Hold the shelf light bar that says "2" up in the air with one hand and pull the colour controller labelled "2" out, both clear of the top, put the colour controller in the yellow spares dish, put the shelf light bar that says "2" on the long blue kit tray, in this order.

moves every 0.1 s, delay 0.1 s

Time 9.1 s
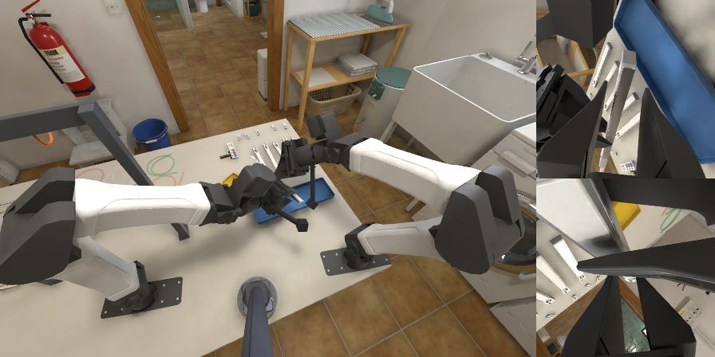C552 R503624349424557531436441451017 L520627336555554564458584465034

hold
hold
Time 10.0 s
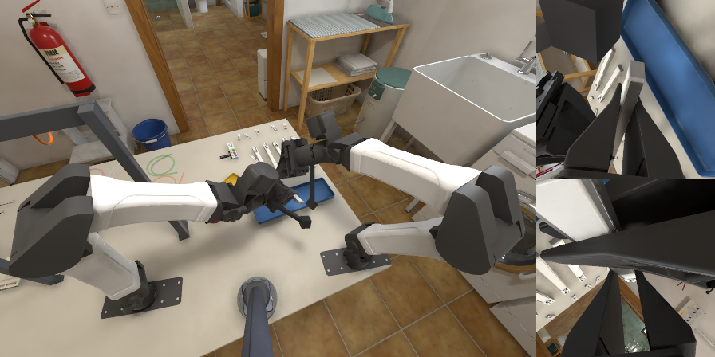C552 R503624349424557531436440451017 L521627337555553564459585466009

hold
hold
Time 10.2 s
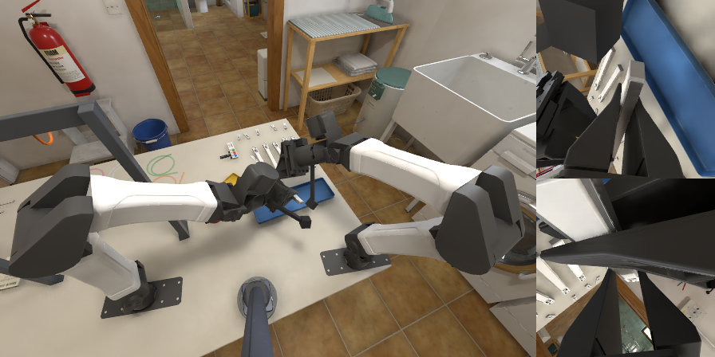C552 R503624349424557531436440452032 L521627337555553564459585466009

hold
R499494504
R500488511
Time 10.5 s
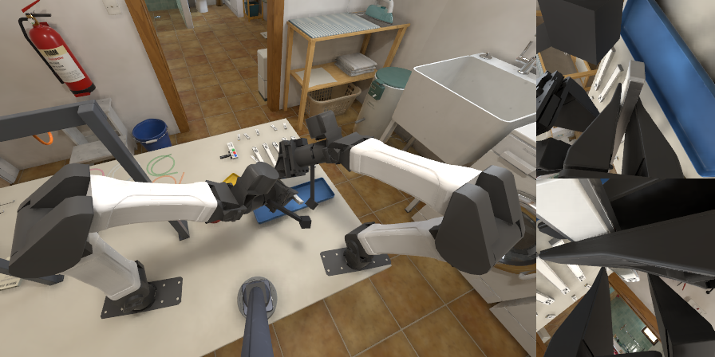C552 R503624349424557531436440452036 L521627337555553564459585466009

R496486519
R489489528500499500500
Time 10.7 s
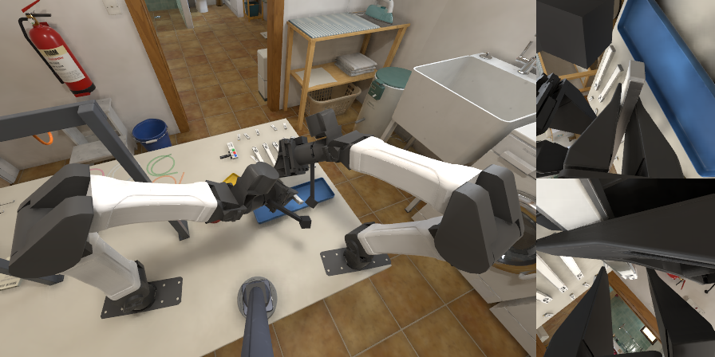C552 R503621351423556532436440451036 L521627337555553564459585466009

R481495532
R476499532499499499500
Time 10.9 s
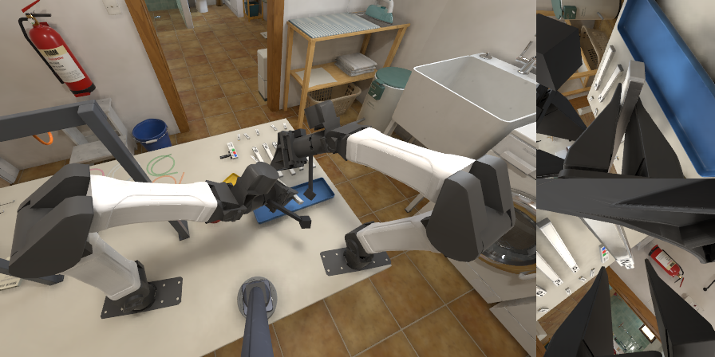C552 R501619356423556531437440451036 L521627337555553564459585466009

R476501528
R479501522499499500500
